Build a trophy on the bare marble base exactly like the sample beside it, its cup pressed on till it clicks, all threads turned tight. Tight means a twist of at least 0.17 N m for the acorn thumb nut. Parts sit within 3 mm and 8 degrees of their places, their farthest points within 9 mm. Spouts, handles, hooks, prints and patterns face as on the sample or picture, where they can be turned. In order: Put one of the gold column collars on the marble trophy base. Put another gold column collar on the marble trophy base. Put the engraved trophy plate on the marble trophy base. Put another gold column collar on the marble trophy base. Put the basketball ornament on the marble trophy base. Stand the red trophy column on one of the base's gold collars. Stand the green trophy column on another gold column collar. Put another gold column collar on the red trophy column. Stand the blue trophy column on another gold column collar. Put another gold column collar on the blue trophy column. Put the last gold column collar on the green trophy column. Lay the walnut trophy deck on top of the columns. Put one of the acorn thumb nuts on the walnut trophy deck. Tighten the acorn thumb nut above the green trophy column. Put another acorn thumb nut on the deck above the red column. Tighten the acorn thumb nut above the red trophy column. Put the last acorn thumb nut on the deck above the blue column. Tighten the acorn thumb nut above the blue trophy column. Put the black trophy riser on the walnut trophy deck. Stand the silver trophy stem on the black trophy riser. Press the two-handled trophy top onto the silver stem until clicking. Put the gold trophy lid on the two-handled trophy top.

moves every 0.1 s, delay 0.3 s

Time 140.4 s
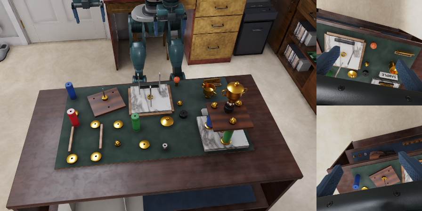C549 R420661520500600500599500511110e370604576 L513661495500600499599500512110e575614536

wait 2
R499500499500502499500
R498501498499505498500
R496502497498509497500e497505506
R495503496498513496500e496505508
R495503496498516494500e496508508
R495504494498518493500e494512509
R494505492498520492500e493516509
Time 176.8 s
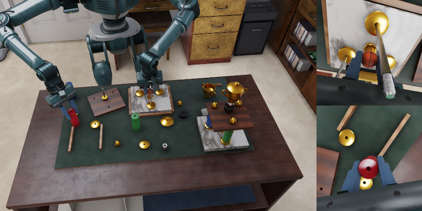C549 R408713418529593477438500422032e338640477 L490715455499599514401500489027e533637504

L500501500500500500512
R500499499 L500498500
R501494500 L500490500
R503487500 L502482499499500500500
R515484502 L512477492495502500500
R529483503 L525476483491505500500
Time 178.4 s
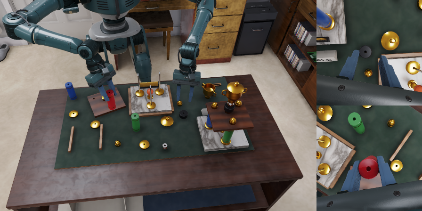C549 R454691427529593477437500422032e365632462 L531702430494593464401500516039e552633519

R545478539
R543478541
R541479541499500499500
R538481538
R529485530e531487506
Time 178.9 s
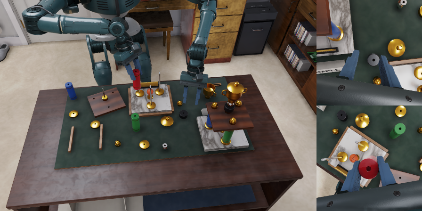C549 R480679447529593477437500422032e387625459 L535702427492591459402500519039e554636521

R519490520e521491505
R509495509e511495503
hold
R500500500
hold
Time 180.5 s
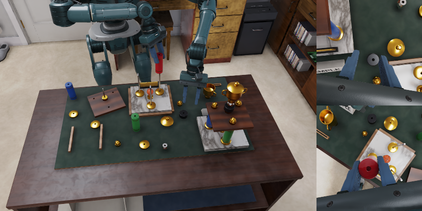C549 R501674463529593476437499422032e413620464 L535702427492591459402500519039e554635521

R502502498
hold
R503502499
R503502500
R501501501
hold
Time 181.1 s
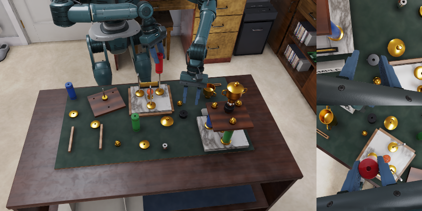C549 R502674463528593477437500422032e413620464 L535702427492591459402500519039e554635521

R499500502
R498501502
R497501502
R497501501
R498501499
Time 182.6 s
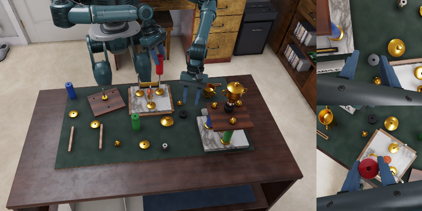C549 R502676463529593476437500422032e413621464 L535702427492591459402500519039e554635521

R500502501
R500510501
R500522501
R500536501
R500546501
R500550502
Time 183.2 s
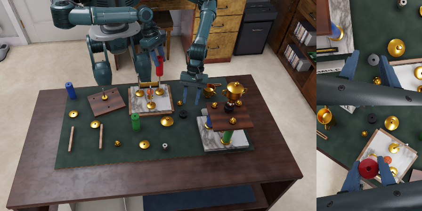C549 R502679463529592476437500422032e413622463 L535702427492591459402500519039e554635521

R500549502
R500544503
R499530503
R500514503
hold
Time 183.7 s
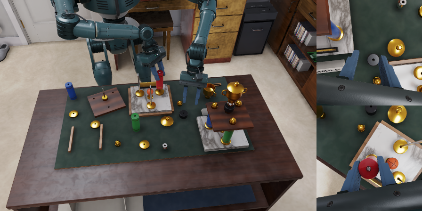C549 R502701462529593476437500422032e414633463 L535702427492591459402500519039e554635521

hold
hold
R500502502500499501510
R500499501500499501509
R500491501
R499479500e498485499 Le501500500
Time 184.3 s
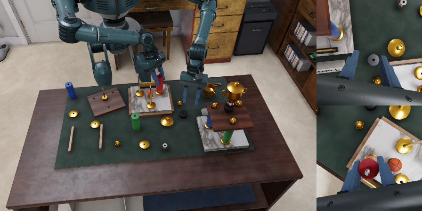C549 R502705462529593476437500422032e415636463 L535702427492591459402500519039e554635521

R498465499e494477499
R495456497
R486464491
R475481485500499500516 L498498500499500500507
R462499477500498500500 L492493498
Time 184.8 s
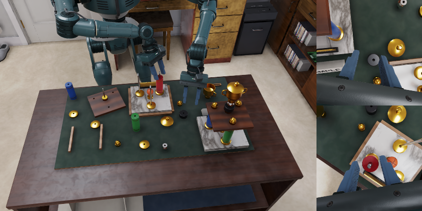C549 R501694463529593476438500422041e414631463 L535702427492591459402500519039e554635521

R453512472501497500500 L483488496499498500500
R449519469501497500500 L465488491498495500500
R448519469500498500500 L450493488498492500500
R449519470500498501500 L442499486497492500500
R449520469500497501500e455507506 L440502485496491500500e465494475
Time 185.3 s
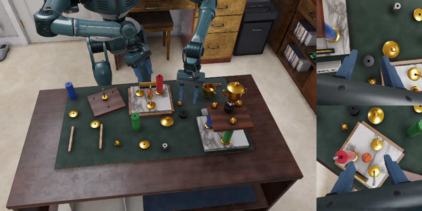C549 R486689453530593477440500420057e397627459 L531699426492590457402500518046e554634520

R449520469500497500500 L439504486496491501500e460495474
R448519470500497500500 L440504486496491501500e457499476
R448519470 L443504486496491500500e455506478
R449519470500498501500 L446504487497492500500e453508481
R453522472500497501500 L458504490498494500500e461504488
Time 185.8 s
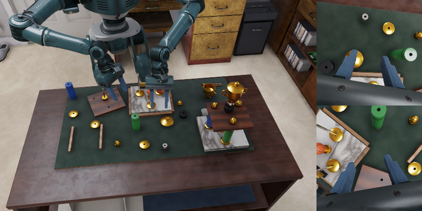C549 R456700434531593479444500417057e371633460 L498699417500587451400500501046e538631507

R459524476 L473502494498496500500e474502493
R474522484500499500500 L488500497e489503497
R487520493500499500500 L497501499e497503499
R496512497
L500500500
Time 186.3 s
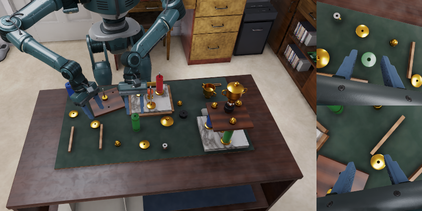C549 R432712419532593480447500415057e355638466 L476701411506585447401500489046e517633498

hold
hold
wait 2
L501506499
L501513498
L500520498
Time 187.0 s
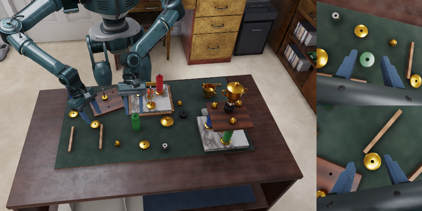C549 R430716417532593480448500415057e354640467 L476701411506585447401500489046e516634498

L500523499
L500521500
L500514500
hold
L500501500
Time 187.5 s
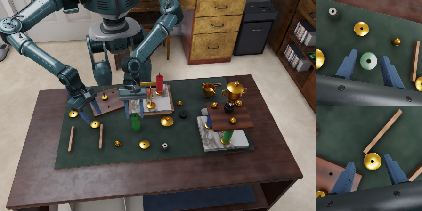C549 R430716417532593480448500415057e354640467 L476708410505585447401500489046e514639498

L500500500
L500500500500500500476
hold
hold
hold
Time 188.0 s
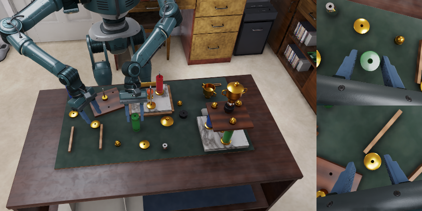C549 R430716417532593480448500415057e354640467 L476712410506585447401500489046e513641498

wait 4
L501494500
L502487501
L505478505
L510473510
L515464516
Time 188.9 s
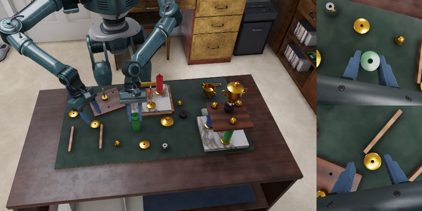C549 R430716417532593480448500415057e354640467 L476711410506585447401500489031e514640498

L520457520
L522453522e532466515
L522454522e530467518
L520456521e526471519
L519460519e523476519
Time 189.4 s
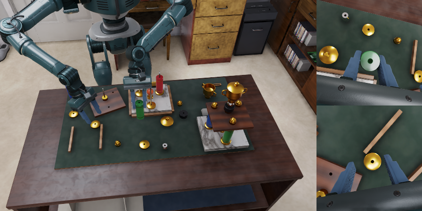C549 R430716417532593480448500415057e354640467 L482694417506584447401500489031e526628501

R500500500 L514470515
L509480510
L505491504
hold
hold
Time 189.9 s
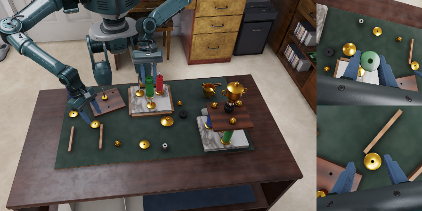C549 R430716417532593480448500415057e354640467 L492672428505584447401500490031e539614512

hold
L498501508
L498502516
L498502522
L498504523
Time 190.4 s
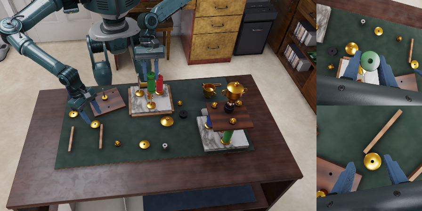C549 R430716417532593480448500415057e354640467 L493670429506585447401500489031e540613513

L498506515
L499507506501500500500
L499508502
L500507501
hold
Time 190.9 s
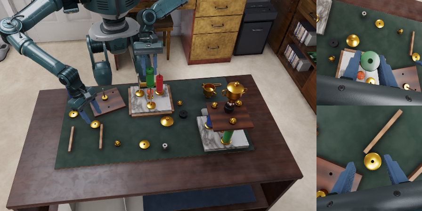C549 R430716417532593480448500415057e354640467 L492672438505584447401500490031e544612516

L500501500
hold
hold
R500506499 L500510500
R500513498 L500522500
R500520498 L500536500e497514493
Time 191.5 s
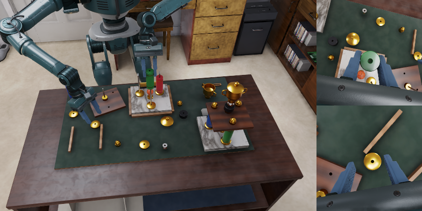C549 R430716417532593480448500415057e354640467 L492675439505585447401500490031e544613516

R500524498 L500545500
R499521499 L500549500
R500514500500500500476 L500545501
R500507500 L500533501
L499521501
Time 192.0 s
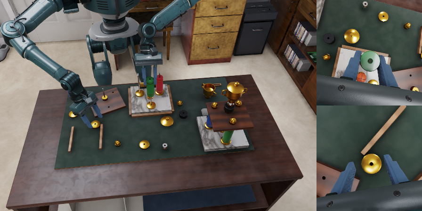C549 R430722417532593480448500415057e356644466 L492686439506585447401500490031e544619513

L500510500
hold
L500503501
hold
R500500500500500500490 L500503501501500500510
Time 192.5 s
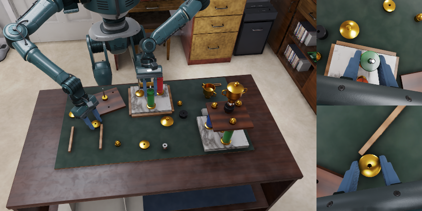C549 R430728416532593480448500415040e357646466 L492704439506585447401500489031e543628511

L500502500501500500509
R500498500 L500499500
R500490499 L500489500e500491501
R501479500 L500481502e500485502
R504465503 L500476510
R509454506 L500474518
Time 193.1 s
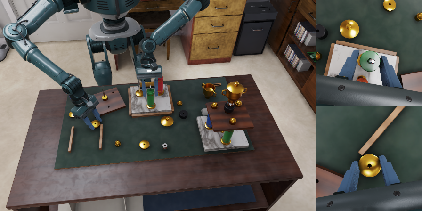C549 R430728417532593480448500415040e357646466 L492704439506585448401500489040e543628511

R518451512 L504480521500501500500
R527454519 L512490519501503500500
R535463524 L528501511503506500500
R540470527e520484491 L544508503504509500500
R543477530e525484490 L553513497505511500500
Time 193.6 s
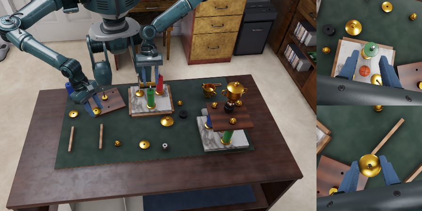C549 R436706421532593480448500415040e355638466 L493692446505585447400500491040e546620515

R546482532 L556516493505511500500
R546486533 L555517491504511500500e517510520
R547485533500500499500 L551515490504511500500
R546485533 L538511493503508499500
R546486533 L525508495502505499500
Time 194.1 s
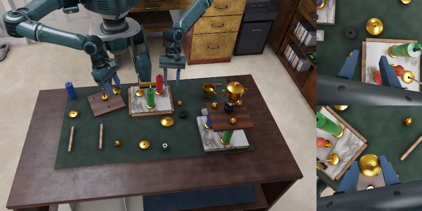C549 R458692437532593481448500414040e366630462 L518698447496589454400500508040e559623529

R545487532 L512504497501503499500
R543489530e543491500 L504501499
R540493529e543491503
R536498525
R525505518500500499500
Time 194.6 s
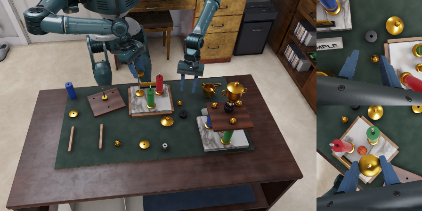C549 R482684455532593481448500414040e388625459 L533702444492591459402500519040e563627533

R514509510
R506507504
hold
hold
hold
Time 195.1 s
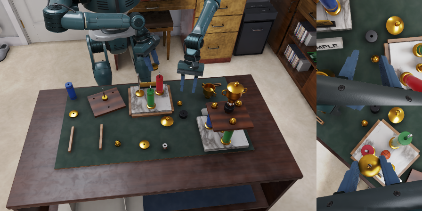C549 R496686466532593481448500415040e406624461 L533702445492591459402500519040e563627533

R508502495
R516504491
R515506492
R509507494499500500500
R504508497
R501507499
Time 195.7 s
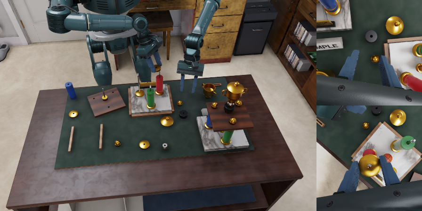C549 R499687464532593481448501415040e409625462 L533702445492591459402500519040e563627533

R500505500
hold
hold
hold
R500507500
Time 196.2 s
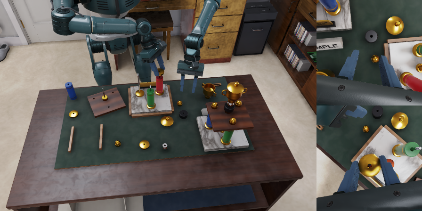C549 R502690463532593480448500415040e411628462 L533702445492591459402500519040e563627533

R500515500
R500517500
R500514500
R500507500500500500490
R499503501500500501490
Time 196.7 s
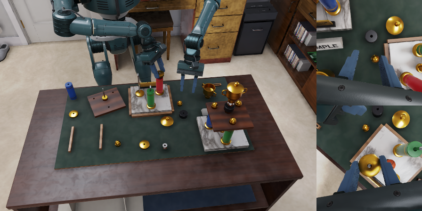C549 R502694463532593480448500415039e412629462 L533702445492591459402500519040e563627533

R499503500500500501490 L500500500
hold
hold
hold
R499501500501500501512
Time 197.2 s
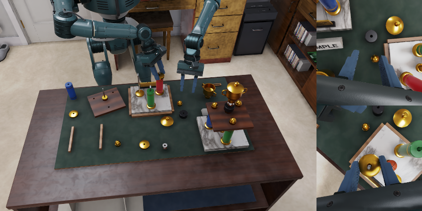C549 R502696463533592480448500414039e412631462 L533702445492591459402500519040e563627533

R500499500 L500499500
R500491500 L500494500
R499480499 L500486500
R495471496 L500478500
R489470493 L500475500
R480486486 L500479499
R470505478 L500485499
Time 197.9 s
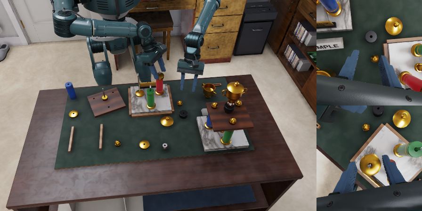C549 R502692463532593481448500414051e412629462 L533699445492591459402500519040e563626534

R463521473e464507494 L500493500
R458529470 L500497500
R458530470
R460529472
R470522479
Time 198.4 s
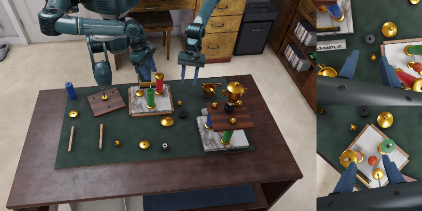C549 R489689453532593481448500414051e398627459 L533690445492591459402500519040e563622535

R480514486
R491506493
hold
hold
hold
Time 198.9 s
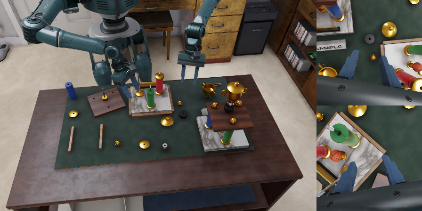C549 R473701440532593481448500414051e382634459 L533690445492591459402500519040e563622535

B500501496
B500505485
B501510469
B502515454
B503519443
B503521434
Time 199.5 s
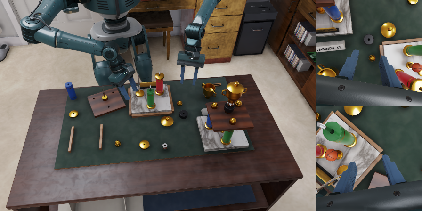C549 R470702439532593480447500415051e381634460 L531690443491591459402500521040e564622533

B504522431
B504522430
B503520436
B502518444
B502514457
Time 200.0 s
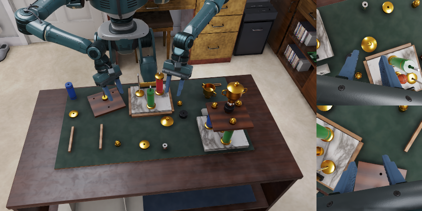C549 R451702437527593473430500429051e369634476 L513690427483591462409500542040e563622508

B501509472
B501504487
hold
hold
hold
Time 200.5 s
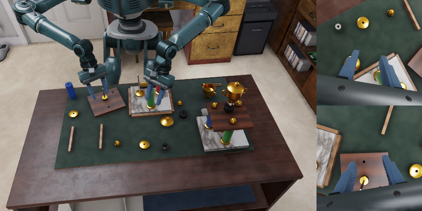C549 R436702438522593469418500443051e362634492 L494690417476591466418500558040e559622487

hold
R493497496 L489501505500503500506
R484494491 L476503511500508500500
R473490485 L460504518500513500500
R464486479 L448505523501516499500
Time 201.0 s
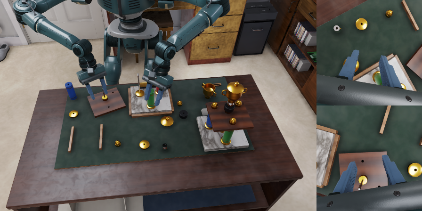C549 R435702438521593469417500444051e362634492 L493690417476591466419500558040e559622487

R458483476 L442506526501518499500
R456483475 L441507527501519500500e465500484
R456483475 L441506528500519500500
R456483475 L441506528500519499500
R458484476500500501500 L441507527501519499500
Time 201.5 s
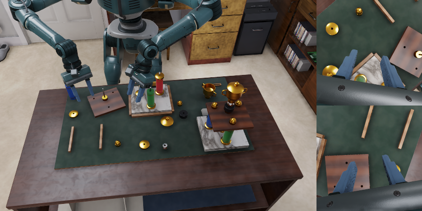C549 R420696428521593469417500444051e356633496 L471692426469591473435500576046e549623480

R462485478 L442507527501519500500
R473489484 L442506527500519500500
R483493490 L442505527500519500500
R492497495 L441506528500519500500
R497499498500501500500 L441506527500519500500
